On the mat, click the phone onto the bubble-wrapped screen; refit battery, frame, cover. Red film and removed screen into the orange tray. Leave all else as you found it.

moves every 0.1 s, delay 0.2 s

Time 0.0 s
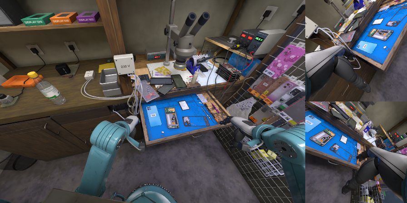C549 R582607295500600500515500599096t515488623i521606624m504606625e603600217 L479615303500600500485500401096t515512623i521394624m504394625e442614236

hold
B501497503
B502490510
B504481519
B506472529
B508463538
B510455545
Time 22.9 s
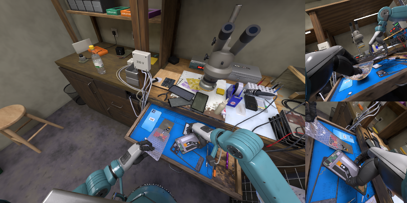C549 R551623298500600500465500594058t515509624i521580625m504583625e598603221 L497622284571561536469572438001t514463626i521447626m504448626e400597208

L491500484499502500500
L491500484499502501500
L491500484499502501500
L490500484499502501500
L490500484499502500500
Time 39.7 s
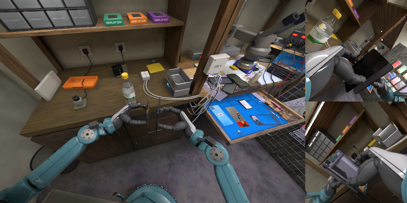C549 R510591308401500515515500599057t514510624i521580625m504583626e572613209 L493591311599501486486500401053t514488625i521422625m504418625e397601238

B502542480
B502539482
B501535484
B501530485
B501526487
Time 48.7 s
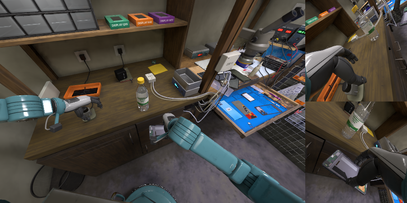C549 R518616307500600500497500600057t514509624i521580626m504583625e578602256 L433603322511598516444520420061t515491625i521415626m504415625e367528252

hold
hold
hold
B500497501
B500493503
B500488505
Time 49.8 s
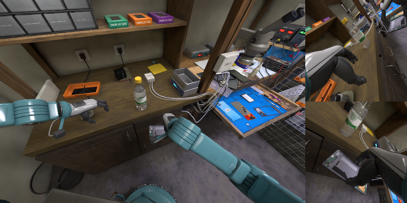C549 R518616307500600500497500600057t514509624i521580626m504583625e579602256 L437604320513598517439521423061t515491625i521415626m504415625e368529251

B499463517
B499459519
B499455520
B499451522
B499448523
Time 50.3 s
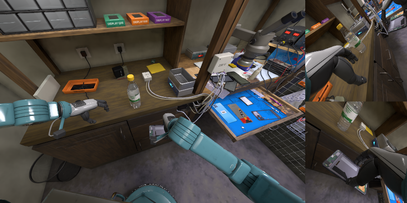C549 R518616307500600500497500600057t514509624i521580626m504583625e580602256 L437604320513598517439521423061t515491625i521415626m504415625e369529251

B500445525
B500442526
B499440528
B499437529
B499435529
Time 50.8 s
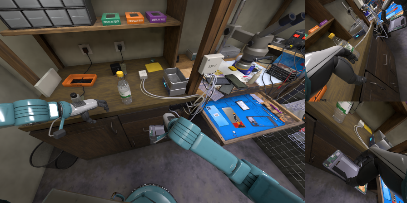C549 R518616307500600500497500600057t514509624i521580626m504583625e581602256 L437604320513598517439521423061t515491625i521415626m504415625e369529250

B499433530
B499431531
B499430532
B500429532
B500428533
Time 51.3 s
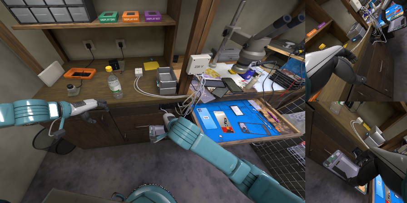C549 R518616307500600500497500600057t514509624i521580626m504583625e581602256 L437604320513598517439521423061t515491625i521415626m504415625e370529250

B499427533
B499427533
B499427533
B499427533
B500428533
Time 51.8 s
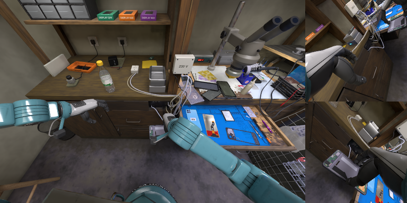C549 R518616307500600500497500600057t514509624i521580626m504583625e581602256 L437604320513598517439521423061t515491625i521415626m504415625e370529250

B500429532
B499430532
B499431531
B499433530
B499435529
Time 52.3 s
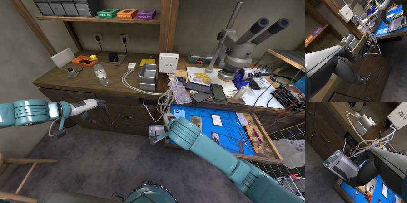C549 R518616307500600500497500600057t514509624i521580626m504583625e581602256 L437604320513598517439521423061t515491625i521415626m504415625e370529250

B499438528
B499440527
B499442526
B499445525
B499449524
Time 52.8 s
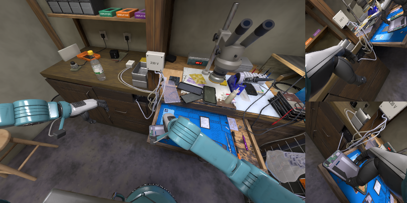C549 R518616307500600500497500600057t514509624i521580626m504583625e581602256 L437604320513598517439521423061t515491625i521415626m504415625e369529250

B499453522
B499456520
B499459518
B499463517
B500467515
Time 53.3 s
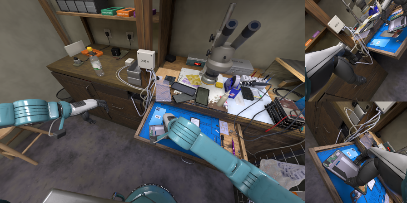C549 R518616307500600500497500600057t514509624i521580626m504583625e580602256 L437604320513598517439521423061t515491625i521415626m504415625e368529251

B500472513
B499476511
B499480509
B499485507
B500489505
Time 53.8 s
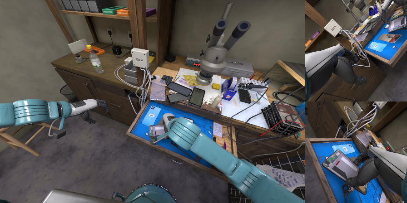C549 R518616307500600500497500600057t514509624i521580626m504583625e579602256 L437604320513598517439521423061t515491625i521415626m504415625e367529252

B500494502
hold
hold
R500505507500505500500 L514505506501506499500m500501500
R501511514500510500500 L528509513502511498500t500494500i500506500m500507500
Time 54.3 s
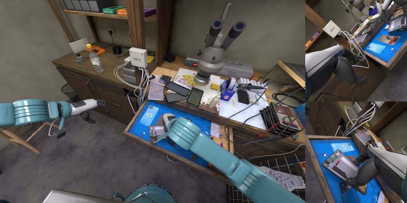C549 R518616307500600500497500600057t514509624i521580626m504583625e578602256 L437604320513598517439521423061t515491625i521415626m504415625e367529252

R501514517500513500500 L534512516501513496500t500489500i500511500m500512500e508590504
R501515519501514500500 L539512516502516495500t500489500i500511500m500512500
R502516520501515500500 L546512518503519496500t500489500i500512500m500512500
R503517521501516499500 L546513518503519496500t500490500i500513500m500512500
R501517521501516499500 L545513518503518496500t500490500i500512500m500507500
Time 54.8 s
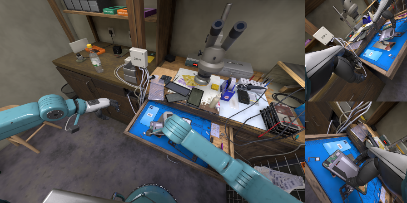C549 R518623315500600501518499598057t514509624i521580626m504583625e572603256 L454609327522596515425527439039t515481625i521426626m504428625e374568259

R501516521501515500500 L545513518503518496500t500490500m500506500
R502516522501515500500 L545513519503518495500t500495500
R502516522501516500500 L545514519503517495500t500499499m500501499
R501513517501513500500 L545514519502517496500t500498500m500501500
R500507508 L545514519502516496500
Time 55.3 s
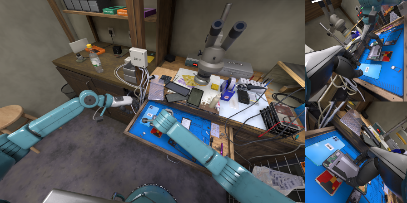C549 R520632326501600501546498589057t514509624i521580626m504583625e562602259 L479616336534593509412536469014t515468625i521440626m504439626e395585276

L545516519503514496500
R500500500500500500500 L543522518502512497500
L541527517502508499500
L539532517501503500500
L531528513
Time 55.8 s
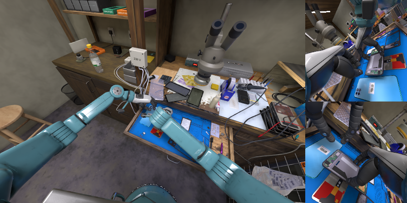C549 R520635330501600502553498585057t514509624i521580626m504583625e560602260 L504626346542591501410542495012t515467625i521440626m504440626e424590290

L515515506
L502505502
hold
hold
hold
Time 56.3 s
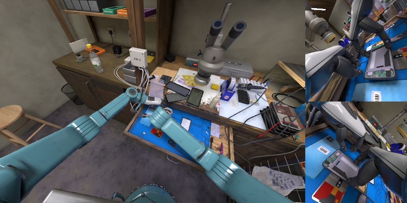C549 R520635330501600502553498585057t514509624i521580626m504583625e560602260 L515635350542591501409542496012t515466625i521440626m504440626e436589292

R500509495501501500500 L504503497
R499517491t502515499i500493499e503505492 L509506493
R499516492502501500500t501514499m500494499 L511507491
R499509497t501513499i500494499 L510506492
R499504499501500499500 L509507493
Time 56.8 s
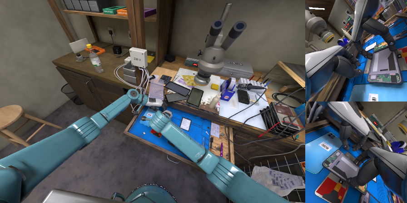C549 R519640327501600503554496584057t515509624i521580625m504583625e560603257 L517637347542591501409542496012t515466625i521440626m504440626e437591291

L508508494
R500502500t501512499 L504508496
L502508499
R500502500500500500500 L500508501
L500509500t500502500
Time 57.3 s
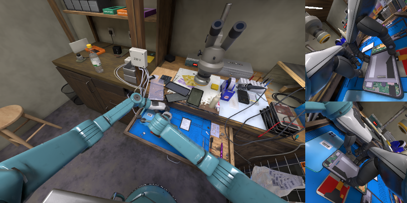C549 R519640327502600504554495584058t514509624i521580625m504583625e560603257 L521640345542591502410542496010t515465624i521440626m504440626e439592290

L500508500t499505501
Lt499507501
Lt499509502
Lt499511503
Lt499512503
R499502498 L499506499t498513503
R498502497 Lt498513503
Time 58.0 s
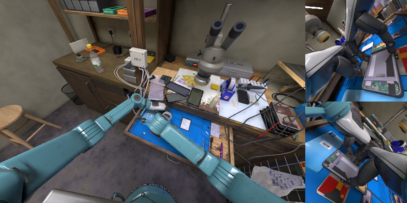C549 R519640327502600504555496584058t514509624i521580625m504583625e560603258 L521641345543590502410543496006t516461623i521440626m504440626e440592290

R497502496 Lt498514503
R497502496 Lt498515503
R498502495 Lt498516503
R498502496 Lt498517504
hold
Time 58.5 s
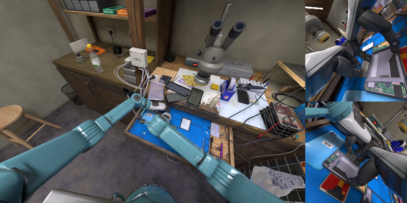C549 R518640326502600504554496584058t514509624i521580625m504584625e560604257 L521641345543590502410543496008t516462623i521440626m504440626e440592290

Lt498518504
R499501499498500501500 Lt498518503
R499501500497500501500
R499500500497499501500 Lt498519502
R500498501498500501500
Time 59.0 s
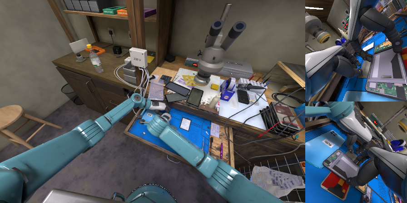C549 R518640325501600502555498584058t515510624i521581625m504584625e559604257 L521641345543590502410543496009t515464624i521440626m504440626e440592290

R500498501499500501500 Lt498520502
R500499502 Lt498520503
R502500503 Lt498521503
R503500505
R503500505501500499500
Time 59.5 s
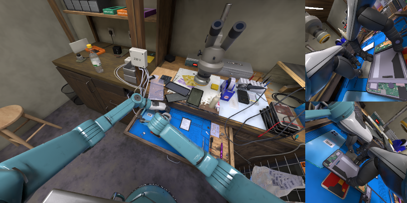C549 R518640325500600500554500584058t515510624i521581625m504584625e559604257 L521641345543590502410543496010t515465624i521440626m504440626e440592290

R502500504502500499500 Lt498521503
R501502502502500499500
R500504500503500499500
R499503498 Lt498521502
R497502496
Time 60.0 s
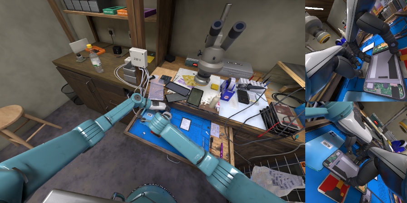C549 R519640327502600504554496584058t515510624i521581625m504584625e560604257 L521640345543590502410543496011t515466624i521440626m504440626e440592290

R496502495
R496502494
hold
R498502498
R498501498498500500500
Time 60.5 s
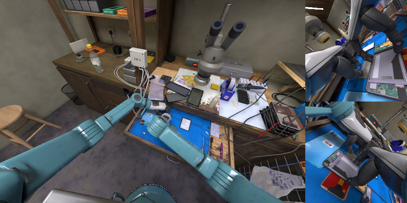C549 R518640325502600504554495584058t515510624i521582625m504585625e559604256 L521640345543590502410543496012t515467624i521440626m504440626e440592290

R498501499497500501500
R499500500497500502500
R500499501497500502500
R500498501497500501500
R500499501498500501500 Lt498519503
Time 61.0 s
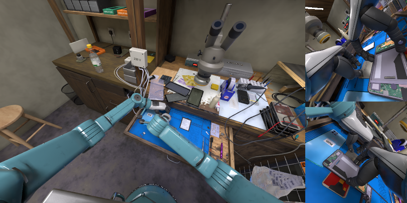C549 R517640324500600500555500584058t515510624i521581625m504584625e559604256 L521640345543590502410543496012t515467624i521440626m504440626e440592290

R500500501499500501500
R500500501498500501500
hold
R500500501499500501500 Lt498518503
hold
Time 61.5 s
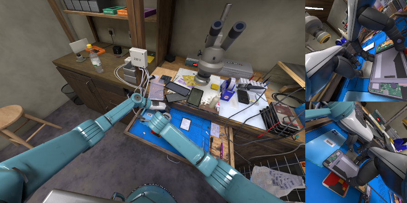C549 R517640324498600497555504584058t515510624i521581625m504584625e559604257 L521640345543590502410543496012t515467624i521440626m504440626e440592290

Lt497518502
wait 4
R501501502
hold
hold
hold
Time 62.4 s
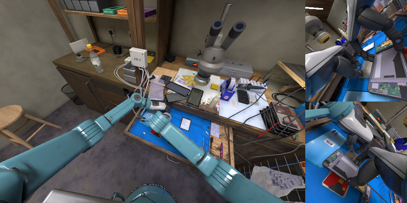C549 R517640325498600497555504584058t515510624i521581625m504584625e559604257 L521640345543590502410543496011t515466624i521440626m504440626e440592290

R499501500501500499500 Lt497518502
R499501499503500498500
R499502499503500498500 Lt497518502
R500502500502500498500 Lt497518502
R501501501 Lt498517502
R501501502 Lt498517502
